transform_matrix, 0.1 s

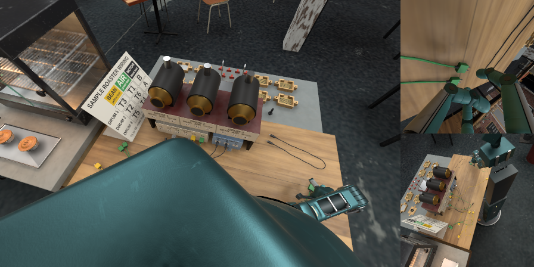R 611 -67 54, 55 26 -79, 72 34 61, 41, tips 0 29 107, 25 15 152, -25 14 153. Base. Head 61 60. Camera 63 58 852, 24 43 -87, 87 -49 0
matrix: -0.427 0.716 0.552 0.611 0.904 0.336 0.264 -0.067 0.004 0.612 -0.791 0.054; gripper: 0.041; thumb: 0.000 0.029 0.107; index: 0.025 0.015 0.152; middle: -0.025 0.014 0.153
base: 0.000 0.000 0.000
head: 1.059 1.052

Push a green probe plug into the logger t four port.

matrix: -0.427 0.716 0.552 0.611 0.904 0.336 0.263 -0.068 0.003 0.612 -0.791 0.054; thumb: 0.000 0.029 0.106; middle: -0.024 0.014 0.153
